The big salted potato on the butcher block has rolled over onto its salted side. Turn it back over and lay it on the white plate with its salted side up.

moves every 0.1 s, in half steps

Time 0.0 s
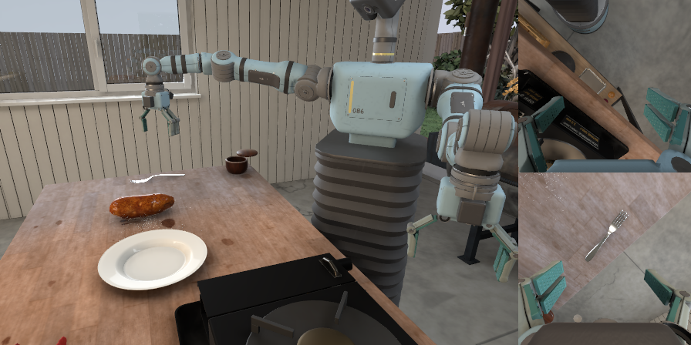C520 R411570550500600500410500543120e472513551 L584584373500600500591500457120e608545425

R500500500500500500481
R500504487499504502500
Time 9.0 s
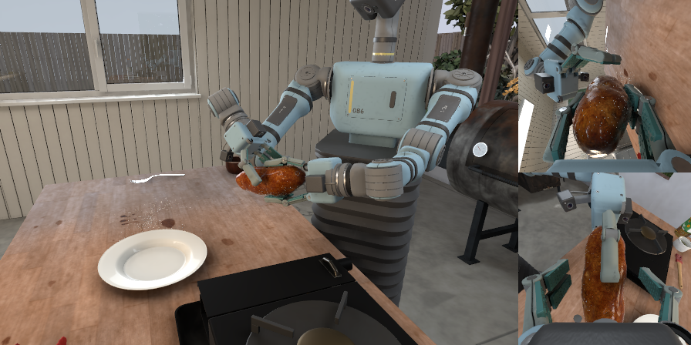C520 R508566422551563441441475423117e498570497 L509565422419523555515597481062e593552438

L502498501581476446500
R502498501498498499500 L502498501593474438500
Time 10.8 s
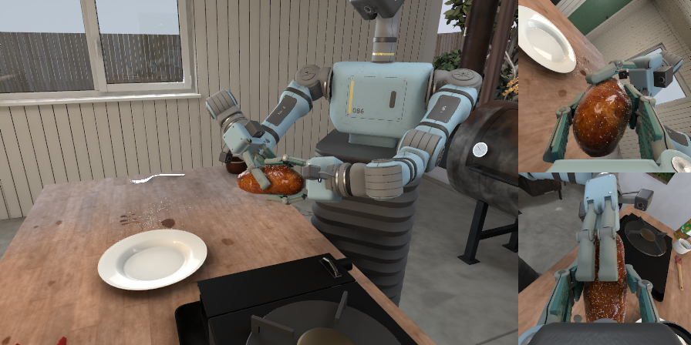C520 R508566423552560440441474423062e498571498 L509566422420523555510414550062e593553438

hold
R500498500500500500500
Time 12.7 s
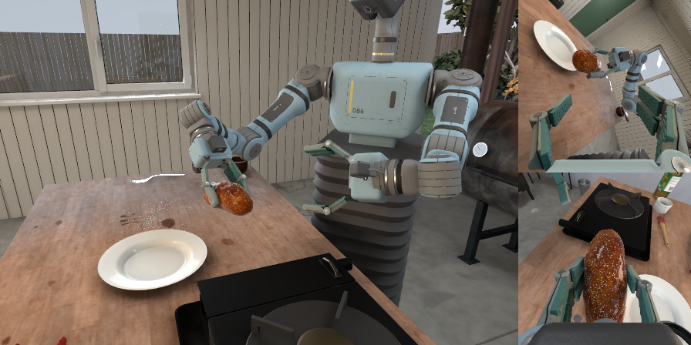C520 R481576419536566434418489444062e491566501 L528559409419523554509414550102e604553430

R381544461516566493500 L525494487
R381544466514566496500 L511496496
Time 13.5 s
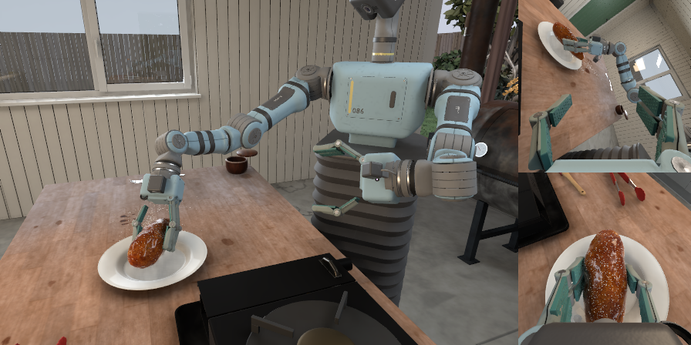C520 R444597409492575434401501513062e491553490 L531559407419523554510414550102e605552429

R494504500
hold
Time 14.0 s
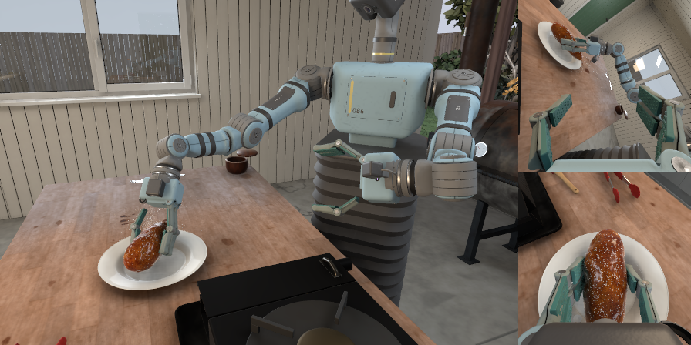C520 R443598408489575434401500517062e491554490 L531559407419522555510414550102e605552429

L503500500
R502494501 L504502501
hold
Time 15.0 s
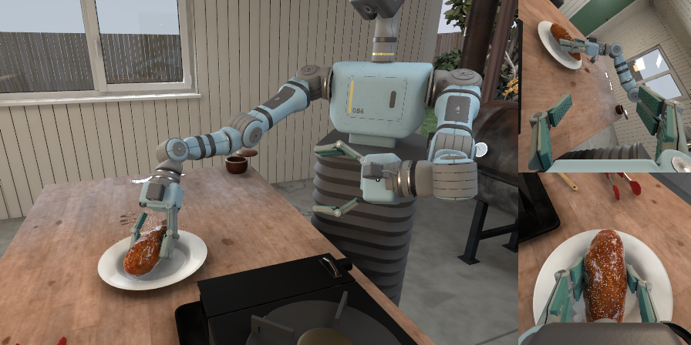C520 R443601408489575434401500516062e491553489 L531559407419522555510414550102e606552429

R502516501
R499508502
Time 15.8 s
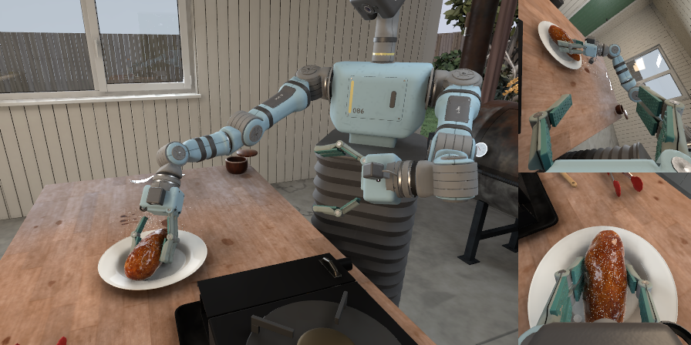C520 R443603408489575434401500516062e491552488 L531559407419522555510414550102e606552429

R502506501
hold
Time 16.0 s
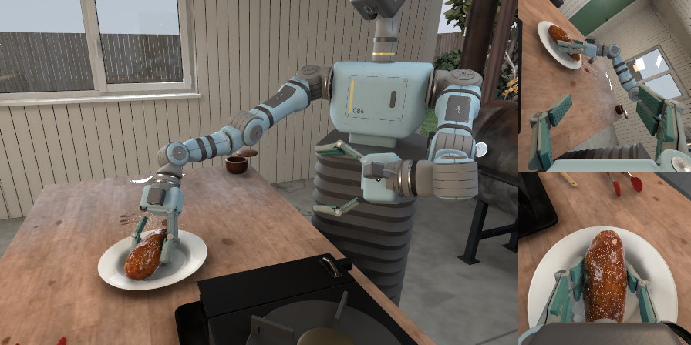C520 R443603408489574434401499516062e491552488 L531559407419522555510414550102e606552429

hold
R500506503501500498531
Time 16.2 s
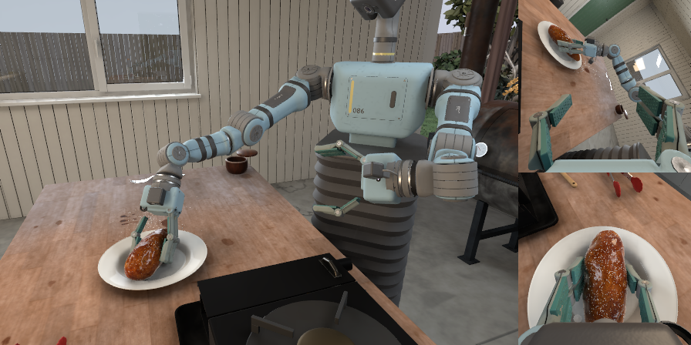C520 R443603408489574434401500516062e491552488 L531559407419522555510414550102e606552429

R500504503
R500496500
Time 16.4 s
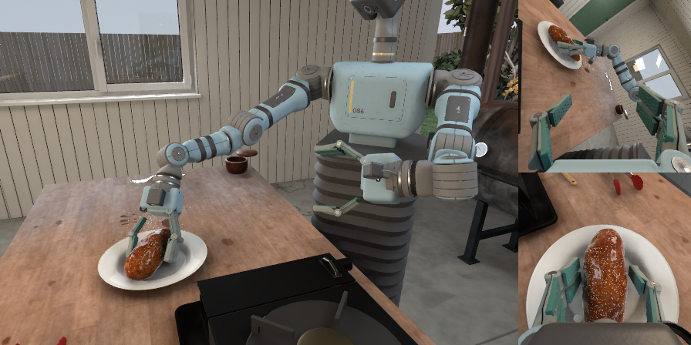C520 R442603409489575434401500516088e491551488 L531559407419522555510414550102e606552429

R502490501
R502476510
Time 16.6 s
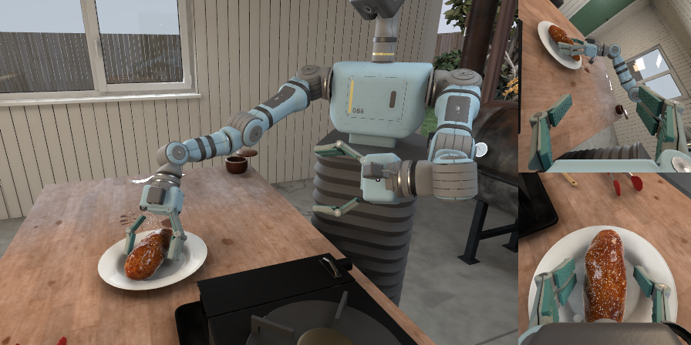C520 R443603409489575435401500516093e491552488 L531559407419522555510414550102e606552429

R503456521
R505432534
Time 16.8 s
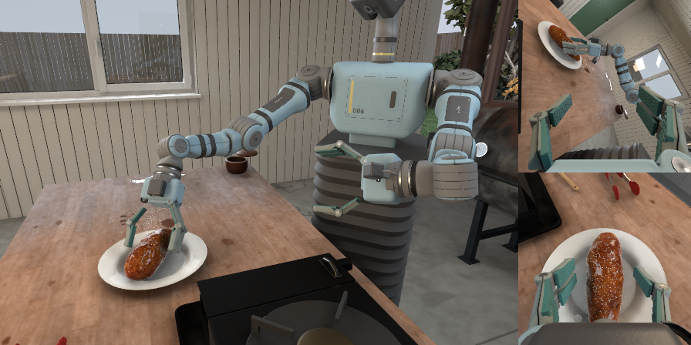C520 R443597411489575435401500517093e491556491 L531559407419522555510414550102e606552429

R508410543
R509404545
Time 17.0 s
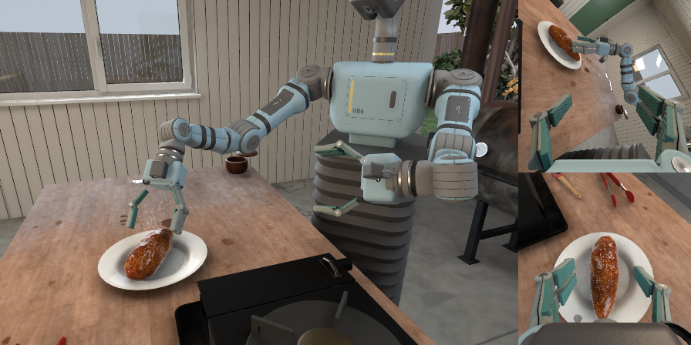C520 R444587416488575434401499517093e490559496 L531559407419522555510414550102e606552429

R509410542
R505426534
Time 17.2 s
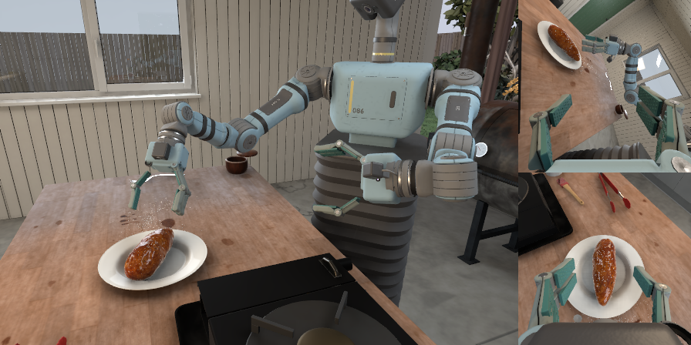C520 R444578420488575434401499517093e487560499 L531559407419522555510414550102e606552429

R503452521 L500500500
R501474508
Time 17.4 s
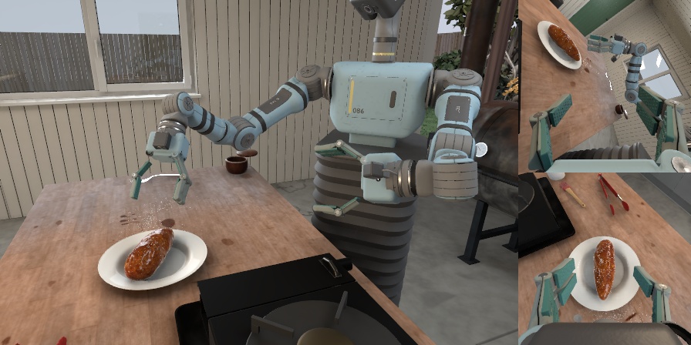C520 R445574422489575434401500517093e486558501 L531559407419522555510414550102e606552429

R500490503
hold
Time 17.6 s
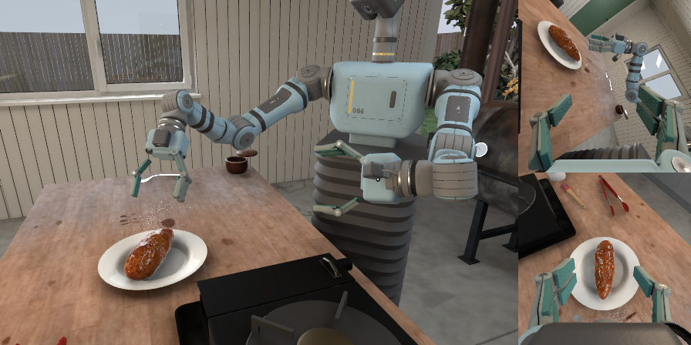C520 R445574422489575434401500516093e486558501 L531559407419522555510414550102e606552429

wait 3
R500500500
R500502500
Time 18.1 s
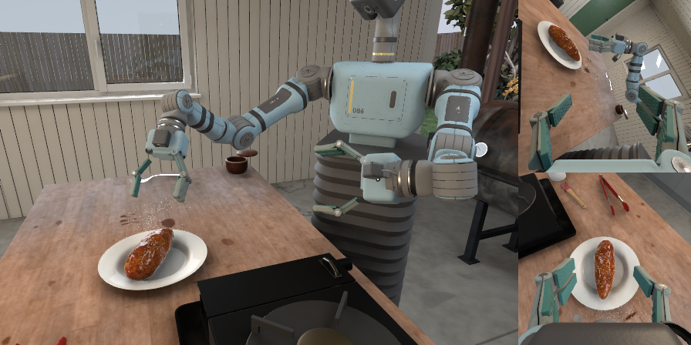C520 R445574422489575434401500516093e486558501 L531559407419522555510414550102e606552429

R500502500
hold
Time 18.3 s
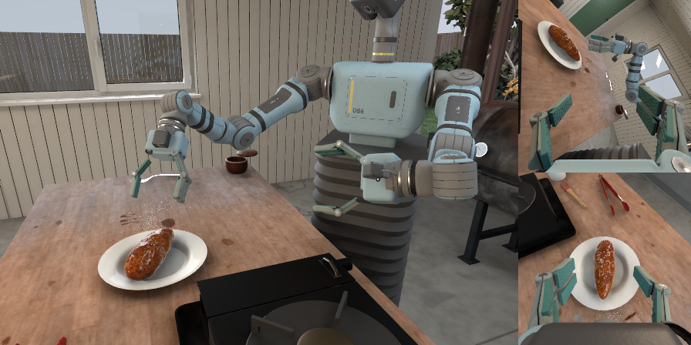C520 R444574422489575434401500516093e486558501 L531559407419522555510414550102e606552429

hold
hold
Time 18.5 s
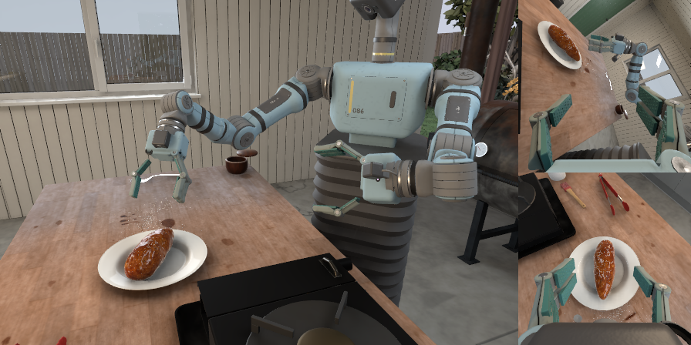C520 R444574422489575434401500516093e486558501 L531559407419522555510414550102e606552429

hold
hold
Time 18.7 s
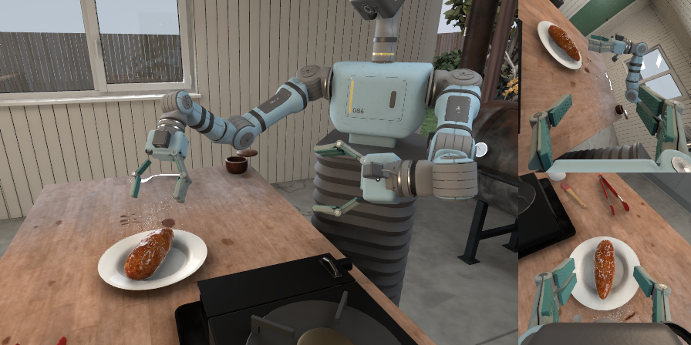C520 R444574422489575434401500516093e486558501 L531559407419522555510414550102e606552429

hold
hold
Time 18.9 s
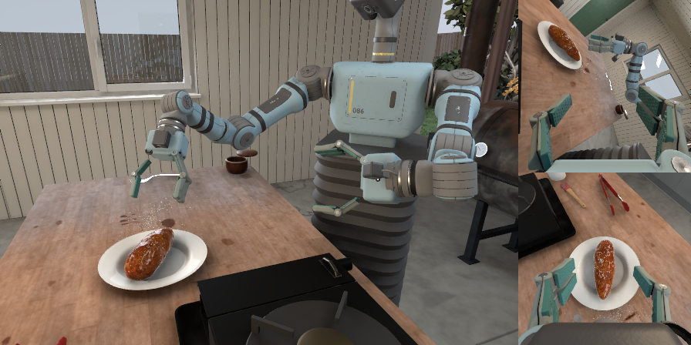C520 R444574422489575434401500516093e486558501 L531559407419522555510414550102e606552429

hold
hold
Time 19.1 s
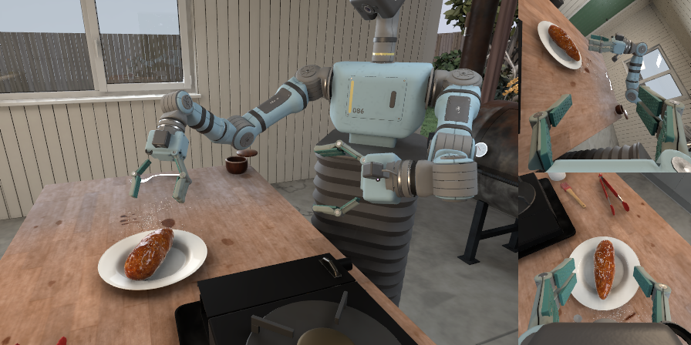C520 R444574422489575434401500516093e486558501 L531559407419522555510414550102e606552429

done
